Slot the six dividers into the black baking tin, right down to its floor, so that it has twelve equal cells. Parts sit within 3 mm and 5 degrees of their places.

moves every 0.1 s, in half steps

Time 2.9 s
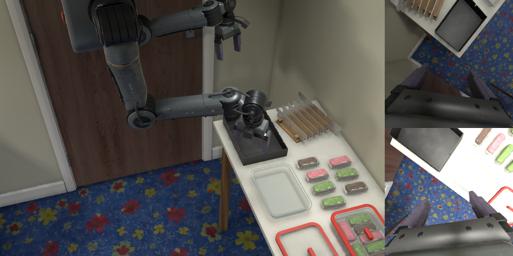C545 R545802531504599513589502455094e454753523 L531786641510597478428492431094e443748631

hold
B500500498
B500501494
B499502488
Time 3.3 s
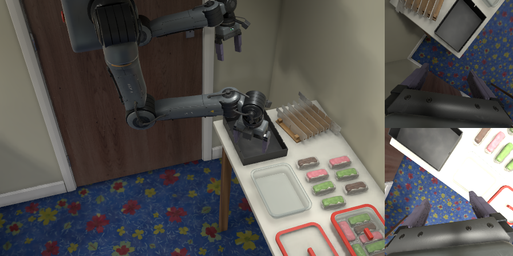C545 R545802529504599513589502454094e453753522 L532786640510597478427492432094e443748631

B499503481
B499504475
B498505469
B498506464
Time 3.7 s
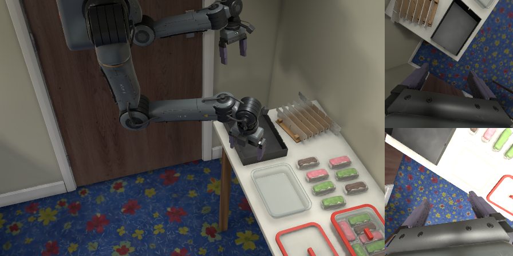C545 R540802521505599512584502446094e448753522 L536786632508597477422492438094e447748630

B498507458
B497507453
B497508448
B497509443
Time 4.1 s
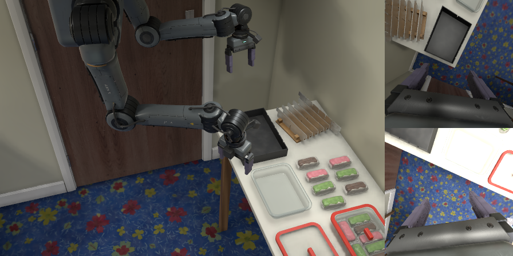C545 R530802508507599512577502436094e439753521 L541786619505597476415492449094e453748628

B497510439
B497510435
B497511431
B496511428
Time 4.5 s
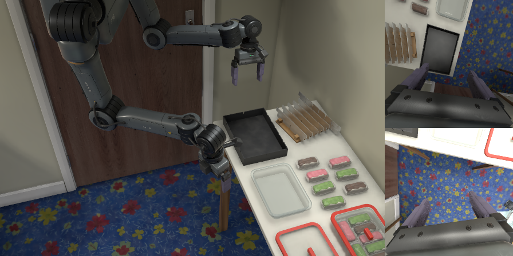C545 R513802491509599510562502422094e426753522 L546786597500597476406492467094e461748625

B496512425
B496512422
B496513420
B496513419
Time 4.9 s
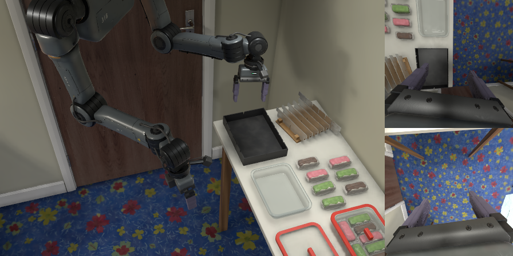C545 R485802474511599507539502408094e411753526 L545786568493597476401492493094e470748618

B496513418
B496513417
B496514417
B496514417
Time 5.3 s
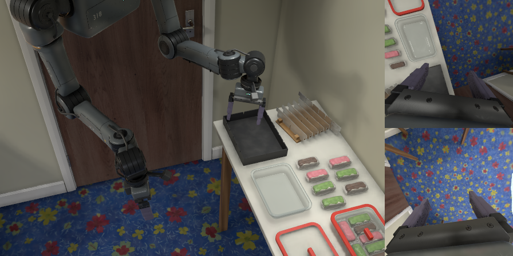C545 R455802466513599504514502401094e397753535 L537786541488597479402492519094e477748609

B497513418
B497512419
B496512421
B496512423
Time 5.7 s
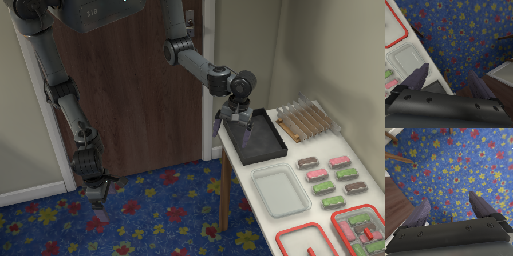C545 R424802465514599501489502401094e386753547 L523786517483597483410492543094e482748598

B496512426
B496512428
B497511431
B497510435
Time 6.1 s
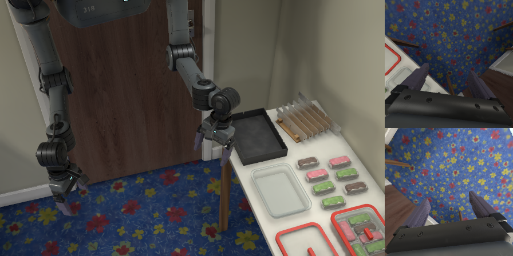C545 R401802470514599498470502405094e378753559 L508786502480597486420492559094e483748588

B497510440
B497509444
B497508449
B498507454
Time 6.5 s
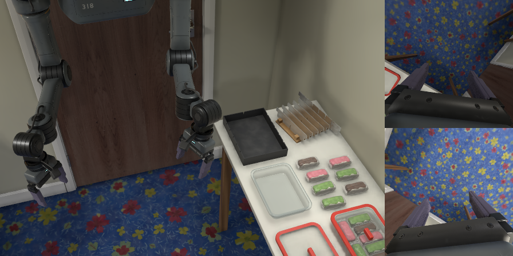C545 R380802479513599496452502412094e375753570 L491786490478597491433492574094e483748580

B498506459
B498506464
B498505470
B499504477
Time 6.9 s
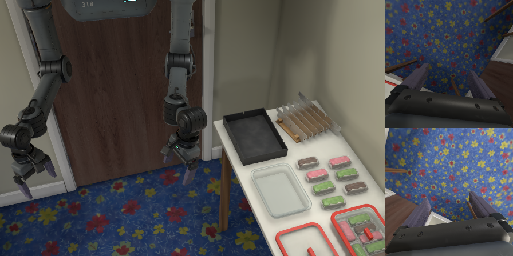C545 R369802486512599494443502418094e374753578 L480786485477597493441492580094e482748574

B499502483
B499501488
hold
hold
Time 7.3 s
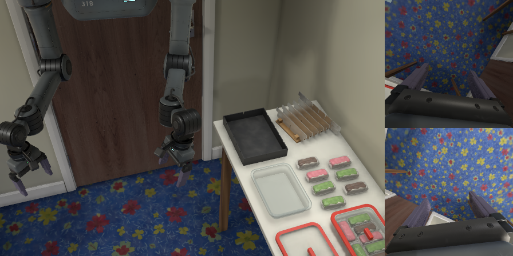C545 R366802488512599494441502420094e373753580 L477786484476597494443492582094e482748573

hold
hold
hold
R500502500 L500502500
R500512500e500512500 L500512500e500512500
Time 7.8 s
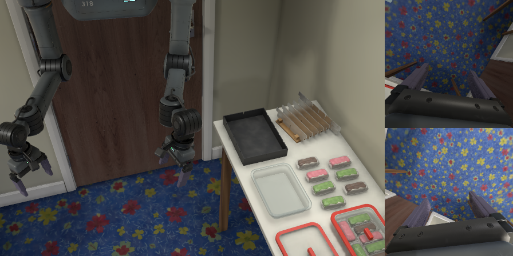C545 R366803488512599494441502419094e373753580 L477786484476597493443492582094e481748573

R500528500e500528500 L500528500e500528500
R500542500e500540500 L500542500e500540500
R500550500e502542501 L500550500e497542501
R500548500e504542501 L500550500e496542501
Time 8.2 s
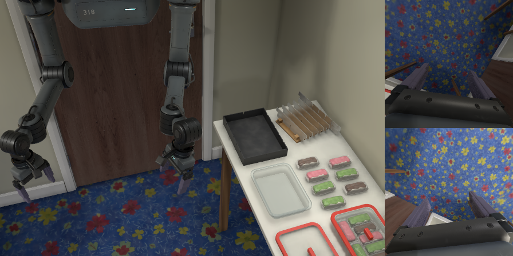C545 R366813488512599494441502419094e373761580 L477796484476597493443492582094e481756573

R500542500e502540501 L500544500e497542501
R500540500e500540500 L500540500e500540500
R500538500e498540499 L500536500e502540501
R500532500e496540499 L500532500e504540499
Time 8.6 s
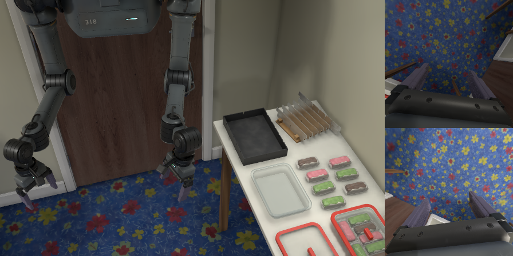C545 R366821488512599494441502420094e374770580 L477805484476597493443492582094e481765573

R500518500e496532501 L500520500e507532498
hold
hold
hold
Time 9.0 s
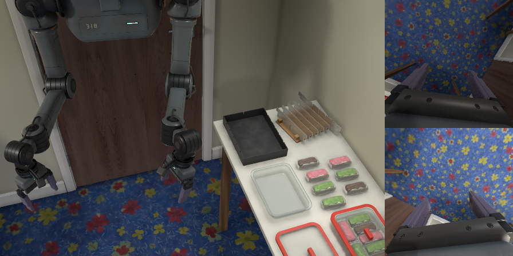C545 R366823488512599494441502419094e373774580 L478806484476597493443492582094e482769573

hold
hold
L508500509500498500460
L521502521498494499460
L542506540498488499460
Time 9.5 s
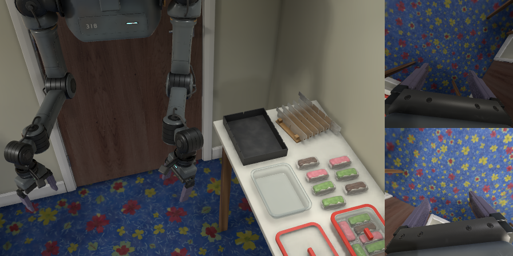C545 R366823488512599494441502419094e373774580 L479806485477597493442492581094e483770575

L557508553498482499500
L563508560498480499500
L565510560496480499460
L563510560496482499460
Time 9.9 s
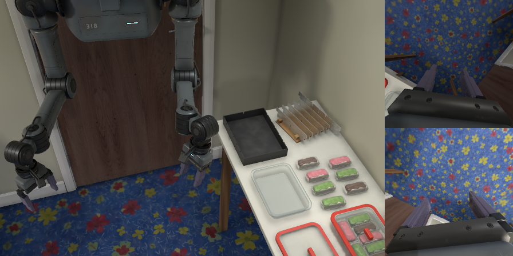C545 R366823488512599494441502419094e373774580 L491808497478597488432494573057e486773588

L562512562498482499466
L565512560498480499500
L565512560496480499500
L563512560496482499500
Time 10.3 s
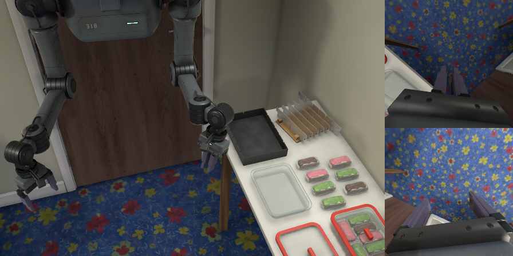C545 R366823488512599494441502419094e373774580 L506810510481596482422496562016e484775599

L561512559498482499500
L564512558498480499500
L565512560496480499500
L565512560496482499500
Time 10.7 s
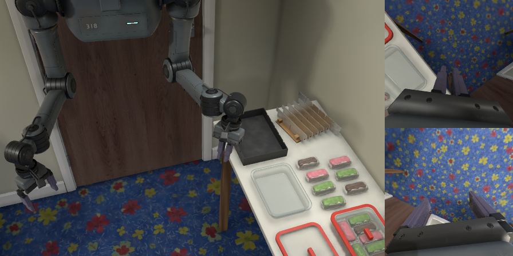C545 R366823488512599494441502419094e373774580 L520813524484596477413498550016e478774604

L563514560498480499500
L565514560498480499500
L565514560498482499500e496500486
L563514560496480499500e505500483
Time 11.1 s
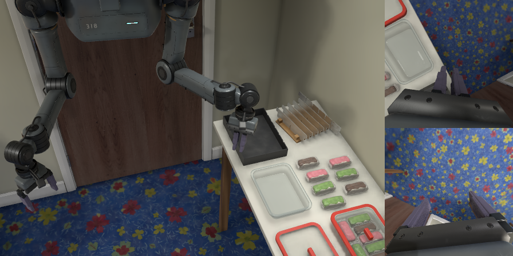C545 R366823488512599494441502419094e373774580 L535816537488595472407499537016e474774602

L565512560496480499500
L565514560498482499500
L565514558498482499500
L565514560499480497500
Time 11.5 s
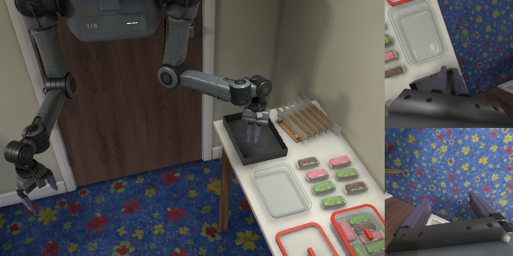C545 R366823488512599494441502419094e373774580 L551819552493594467402500521016e477774596

L567514561499480497500
L564516562498480499500
L565514560496480499500
L567514561496480499500
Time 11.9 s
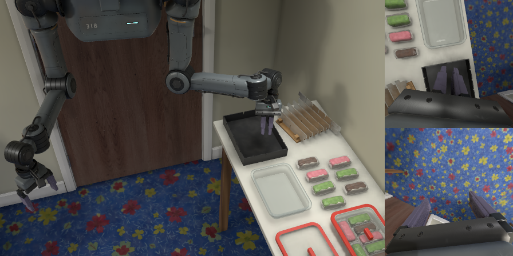C545 R366823488512599494441502419094e373774580 L566822566499593464400501505016e484773587

L567514561498482499500
L564514562498482499500
L564514562498480499500
L564516562498480499500
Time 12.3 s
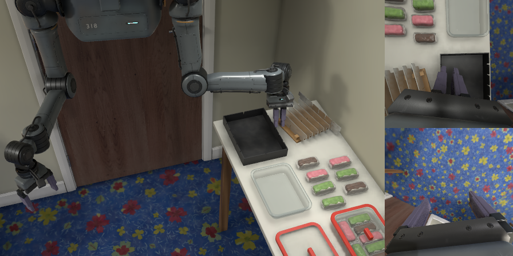C545 R366823488512599494441502419094e373774580 L580826579504592462400501491016e498772582

L566516563498480499500
L566514563498480499500
L565514560498480499500
L564516562499482497500
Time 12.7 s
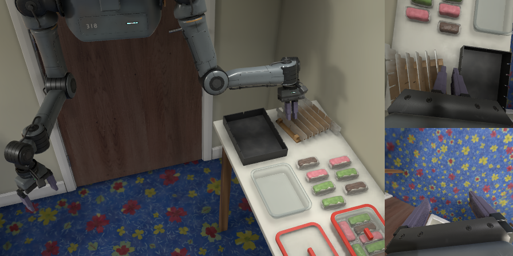C545 R366823488512599494441502419094e373774580 L595829593510592461403500476016e515767580

L564516562499482497500
L566514563496480499500
L566514565498480499500
L566516565498480499500
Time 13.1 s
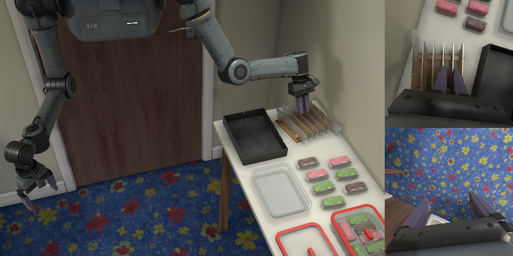C545 R366823488512599494441502419094e373774580 L608833605516590460407500463016e533759583

L564516564498480499500
L564516564498486499500
L560514561500492500500
L544510545
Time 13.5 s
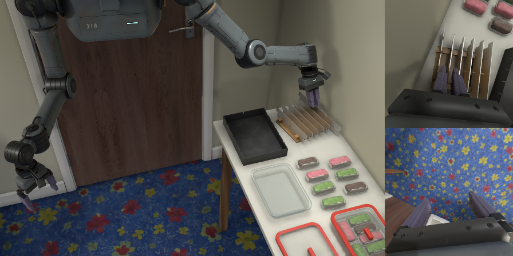C545 R366823488512599494441502419094e373774580 L624837621521590461412499452016e548750598

L526506525
L510504509
L503502503
hold
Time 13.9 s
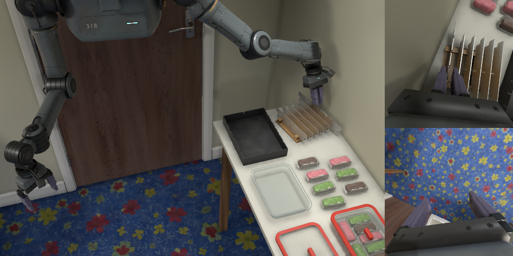C545 R366823488512599494441502419094e373774580 L628838624521590461412500452016e551747603

hold
L502512494500498500500
L503524490
L504530487500498500500
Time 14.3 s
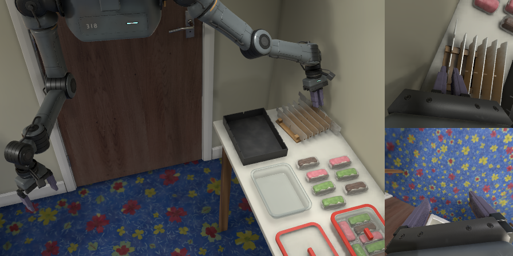C545 R366823488512599494441502419094e373774580 L628840623521590462413500451016e552747604

L506532487
L507526490e498500518
L506516494e496504511
L501510496
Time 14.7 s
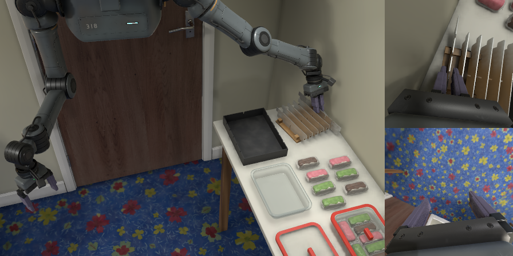C545 R366823488512599494441502419094e373774580 L630846620521590462413500451016e552747608

L501502498
hold
L500500500500500500484
hold
hold
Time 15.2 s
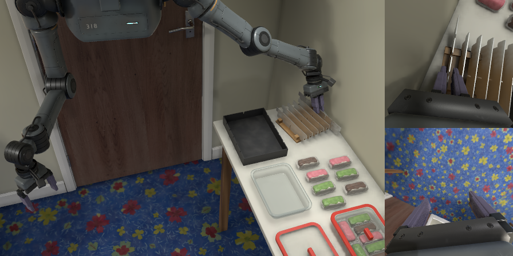C545 R366823488512599494441502419094e373774580 L630846620521590462413500450016e552747609

hold
hold
hold
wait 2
L500486500
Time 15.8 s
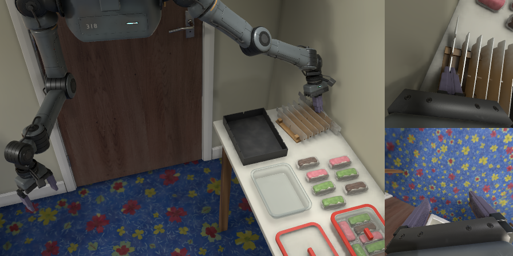C545 R366823488512599494441502419094e373774580 L630846620521590462413500450002e552747609

L500468500e487516462
L500452500
L496442499
L487448494
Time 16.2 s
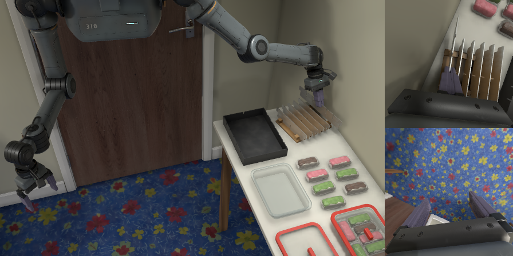C545 R366823488512599494441502419094e373774580 L629836620522590462413500450002e549750600

L471464487500504500500
L439484473500506500500
L413496462500508500500
L401502456497510501500
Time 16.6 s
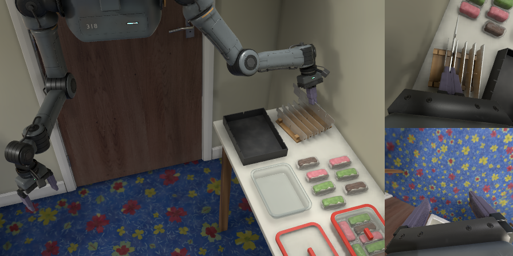C545 R366823488512599494441502419094e373774580 L617831615521590461411501454002e537758588

L401502456499510502500
L402502459500510500500
L402504459500510500500
L402506459499510502500
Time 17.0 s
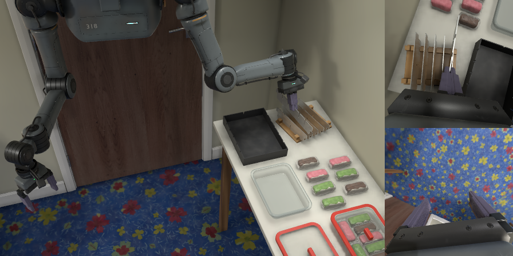C545 R366823488512599494441502419094e373774580 L598831607518590460408501460002e517766579

L402506459499510502500
L402510459500508500500
L402514459500508500500
L404516459499510502500
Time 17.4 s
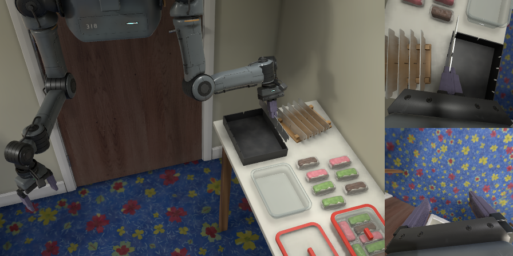C545 R366823488512599494441502419094e373774580 L576832598516590459406501466002e497767569

L410518461499510502500
L431516472500508500500
L460510481
L483504493
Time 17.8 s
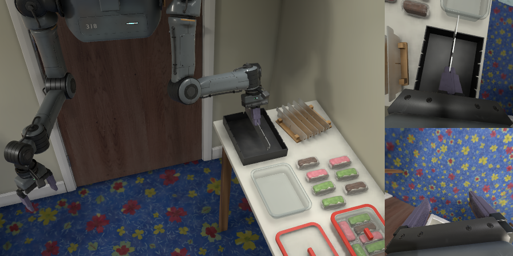C545 R366823488512599494441502419094e373774580 L558836590513590458404501472002e486764561

hold
hold
hold
L500506500499500502500
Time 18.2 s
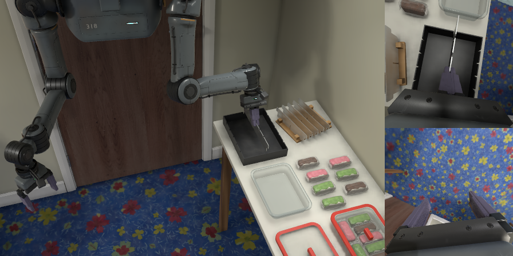C545 R366823488512599494441502419094e373774580 L557836590513590458404500472002e486763561

L500514500
L500522500
L500528500
L500532500
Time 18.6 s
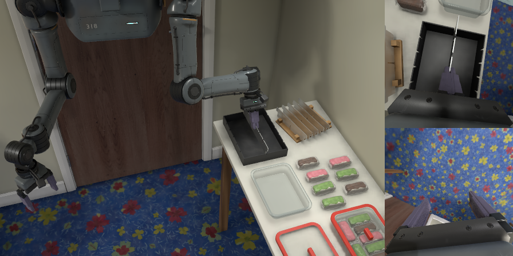C545 R366823488512599494441502419094e373774580 L557841590512590458404499472002e490763559

L500530500
L500526500
L500522500
L500516500
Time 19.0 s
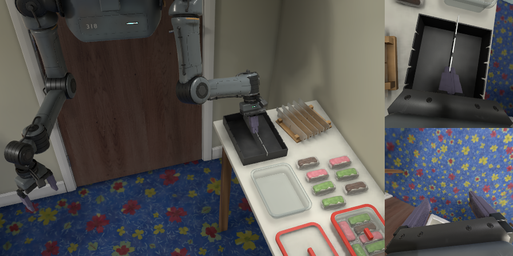C545 R366823488512599494441502419094e373774580 L557847590512590458404500472002e495761557

L500510500
hold
hold
L499502502500502500515
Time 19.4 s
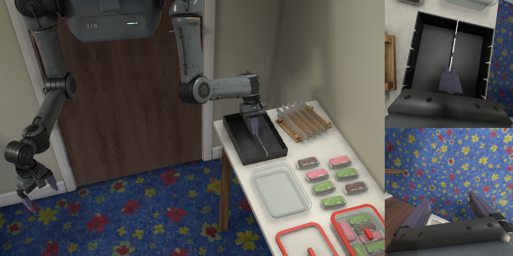C545 R366823488512599494441502419094e373774580 L557848590512590458404500472002e496761557

hold
L500502500500500500500
hold
L500500500
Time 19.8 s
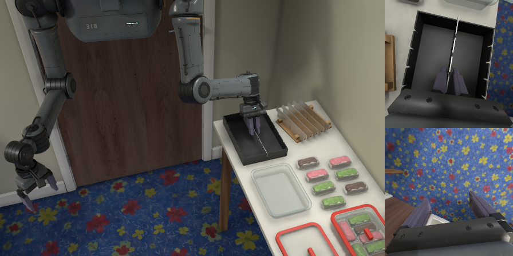C545 R366823488512599494441502419094e373774580 L557848590512590458404499472017e496761557

hold
hold
hold
L500484500
